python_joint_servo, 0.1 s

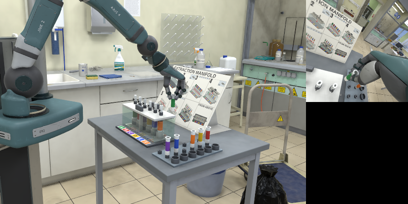R joints -48 15 116 9 12, 403 420 203, -6 12 -99, 78 63 3, 6, tips 15 35 125, 25 56 126, 6 57 125. Torso joints 670. Base. Camera 827 -632 464, -43 87 -25, 89 45 3
arm.servo_j([-0.846, 0.271, 2.023, 0.164, 0.208])
arm.gripper.move(0.006)
arm.move_thumb(0.015, 0.035, 0.125)
arm.move_index(0.025, 0.056, 0.126)
arm.move_middle(0.006, 0.057, 0.125)
torso.move(0.670)
base.move(0.000, 0.000, 0.000)

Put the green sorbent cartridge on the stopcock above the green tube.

arm.servo_j([-0.954, 0.244, 2.021, 0.188, 0.189])
arm.gripper.move(0.000)
arm.move_thumb(0.017, 0.050, 0.120)
arm.move_index(0.023, 0.048, 0.123)
arm.move_middle(0.006, 0.050, 0.122)
